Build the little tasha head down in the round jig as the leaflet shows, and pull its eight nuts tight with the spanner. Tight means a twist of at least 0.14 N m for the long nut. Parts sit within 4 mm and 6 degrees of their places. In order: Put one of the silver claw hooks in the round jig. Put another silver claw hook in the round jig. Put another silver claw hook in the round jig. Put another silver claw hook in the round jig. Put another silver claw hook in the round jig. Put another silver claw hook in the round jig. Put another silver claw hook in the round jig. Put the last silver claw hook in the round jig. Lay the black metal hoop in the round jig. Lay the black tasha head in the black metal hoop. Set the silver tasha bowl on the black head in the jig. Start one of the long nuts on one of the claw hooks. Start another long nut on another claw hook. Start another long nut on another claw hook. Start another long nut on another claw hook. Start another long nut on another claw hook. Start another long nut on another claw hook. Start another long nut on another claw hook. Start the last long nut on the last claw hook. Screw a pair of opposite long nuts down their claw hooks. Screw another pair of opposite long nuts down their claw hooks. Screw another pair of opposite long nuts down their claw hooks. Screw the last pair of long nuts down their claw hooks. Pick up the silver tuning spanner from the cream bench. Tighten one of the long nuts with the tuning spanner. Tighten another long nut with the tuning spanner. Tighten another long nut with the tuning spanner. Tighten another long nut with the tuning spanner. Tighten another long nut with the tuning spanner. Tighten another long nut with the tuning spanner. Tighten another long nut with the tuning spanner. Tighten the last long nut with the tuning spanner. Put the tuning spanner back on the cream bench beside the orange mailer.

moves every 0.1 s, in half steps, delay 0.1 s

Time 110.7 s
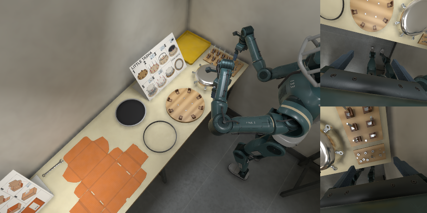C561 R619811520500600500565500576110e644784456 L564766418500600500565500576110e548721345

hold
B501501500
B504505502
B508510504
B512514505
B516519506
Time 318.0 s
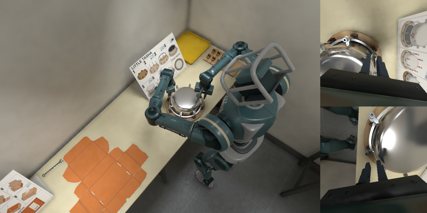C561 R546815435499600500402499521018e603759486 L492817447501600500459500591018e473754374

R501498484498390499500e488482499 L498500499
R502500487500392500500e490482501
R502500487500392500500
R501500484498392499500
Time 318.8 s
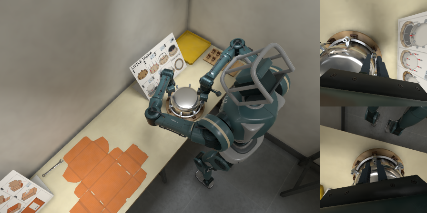C561 R547815429500600501485501401018e597752485 L492817447500600500459500591018e472754374

R499510497500480500500
R500504500
hold
hold
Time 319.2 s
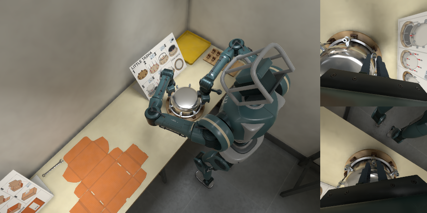C561 R547817428500600501504501400018e596752484 L492817447500600500459500591018e472754374

R501512498 L501514503
R501524498497502501482 L501524506500500500483
R500518500 L501518503
L500506500
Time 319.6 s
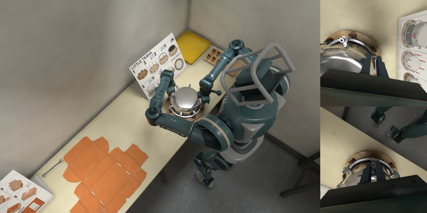C561 R547820428500600499503499400011e596754484 L492820448500600500459500591012e473756375

hold
R500502500
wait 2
R500502500500548500500 L500502500500548500500
R500502500500596500500 L500502500500598500500e499490502
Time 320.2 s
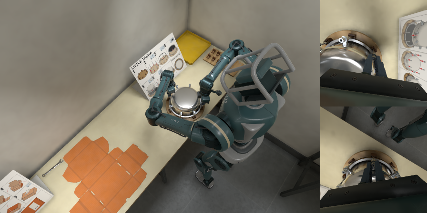C561 R547820428500600499503499400010e597754484 L492820448500600500459500591011e473756375

R500502500500612500500 L500502500500614500500
R500502500501614498500 L500502500498614499500
R500502500501614498500 L500502500498614499500
R500502500500614500500e505520496 L500502500500614500500e499490504
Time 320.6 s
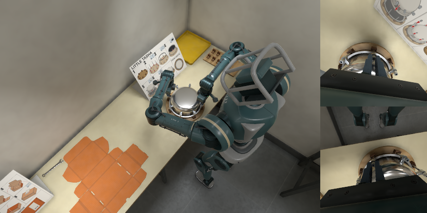C561 R547820428499600499431499427010e598759484 L492820448500600500537500593011e473755375

R500502500500612500500 L500502500500614500500
R500502500500614500500 L500502500500614500500
R500502500500614500500 L500502500500612500500
R500502500501614498500 L500502500500614500500e499490502
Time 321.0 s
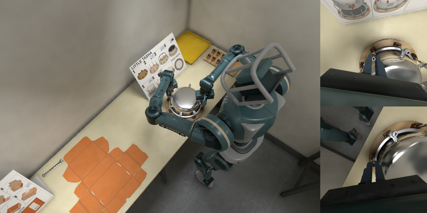C561 R547820428499600500400499505010e599764483 L492820447500600501595500531011e473753375

R500502500501612498500 L500502500498614499500
R500502500500612500500 L502502501498614499500
R500502500500614500500 L502502501500614500500
R500502500500614500500 L502502501500614500500e501494503
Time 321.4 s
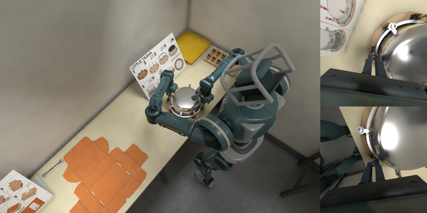C561 R547820428500600500439500579010e600770481 L492820447500600500585500447011e473752376

R500502500500616500500 L502502501500616500500
R500502500500614500500e506528487 L502502501500616500500
R500502500500614500500e502508497 L502502501498614499500
R500502500500612500500e503504499 L502502501498612499500
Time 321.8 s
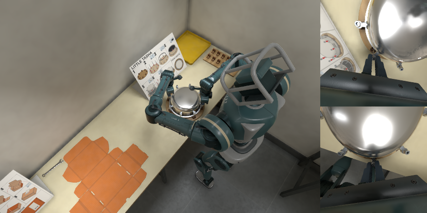C561 R547820428500600500522500598010e602777479 L492820448500600500513501401011e473751376

R499502502500612500500e502500501 L500502500501614498500
R500502500500614500500e501502498 L500502500501616498500
R500504500500614500500e502498501 L500502500500614500500
R500502500500612500500e501504498 L502502501500614500500
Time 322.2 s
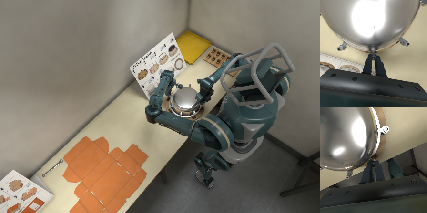C561 R547820428500600500588500547010e602777478 L492820448500600501433500426011e473750376

R500502500500612500500 L500502500498614499500
R500504500500604500510 L500502500498606499510
R500502500500564500508 L500502500500564500508
R500502500500522500500 L500502500500522500500
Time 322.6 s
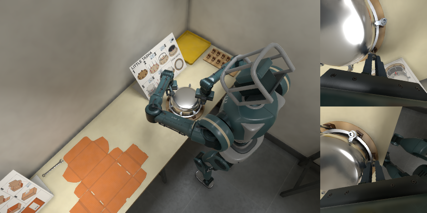C561 R547820428500600499594500465014e603781477 L492820448500600500400500502011e473750376

Re498494503
hold
L500498500
hold
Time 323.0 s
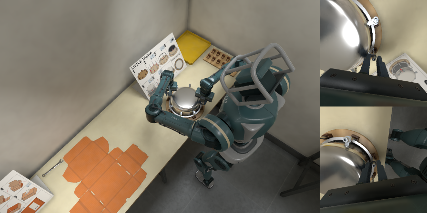C561 R547821428500600500590500456018e603781477 L492821448500600500401500512019e473750376

R500500500
hold
R500500500500492500500 L500500500500492500500
R500500500500452500500 L500500500500452500500e501494503
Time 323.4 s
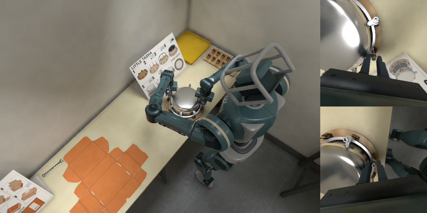C561 R547821428500600499590500457018e603781477 L492820448500600500401500510019e473750376

R500500500500410500500 L500500500500408500500
R500500500500390500500 L500500500502390501500
R500500500500386500500 L500502500500386500500
R500500500500386500500 L500500500500386500500e500498500
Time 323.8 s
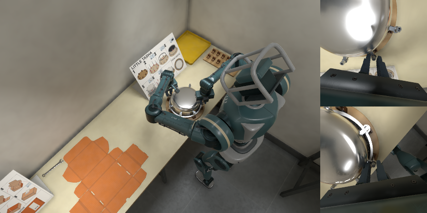C561 R547821428500600500597500523018e602776479 L492820448500600501416500446019e473750376

R500500500500386500500 L500500500500384500500
R500500500500388500500e492466512 L500500500500388500500
R500500500500386500500 L500502500500388500500
R500498500498386499500 L500500500500386500500
